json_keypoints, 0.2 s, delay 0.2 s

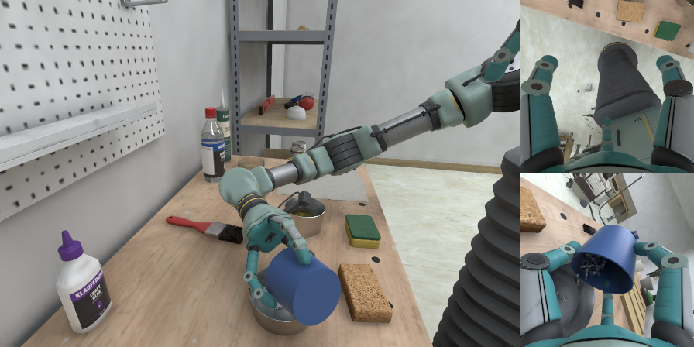R 585 -229 101, 13 98 -18, 88 -3 48, 83, tips 0 -50 146, 42 25 146, -43 26 146. L 379 -55 395, 0 0 -100, 0 -100 0, 142, tips 0 82 147, 71 -41 147, -71 -41 147. Camera 808 2 415, -50 -76 -41, -84 55 1
{"right": {"points": [569.7, -346.5, 122.1, 540.1, -227.9, 76.0, 630.9, -231.1, 125.6], "thumb": [0.0, -50.1, 146.0], "index": [41.9, 25.2, 146.4], "middle": [-43.1, 25.9, 146.5]}, "left": {"points": [379.8, -55.3, 514.8, 379.5, -136.3, 394.8, 379.3, 25.8, 394.8], "thumb": [0.0, 82.0, 146.6], "index": [71.1, -41.1, 146.5], "middle": [-71.1, -41.0, 146.5]}}

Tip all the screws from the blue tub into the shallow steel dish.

{"right": {"points": [569.0, -355.0, 106.3, 546.6, -231.8, 80.0, 623.6, -240.5, 123.0], "thumb": [0.0, -33.9, 143.9], "index": [17.5, 11.6, 140.4], "middle": [-17.2, 9.7, 139.6]}, "left": {"points": [379.8, -55.4, 514.8, 379.7, -136.5, 394.8, 379.5, 25.6, 394.7]}}
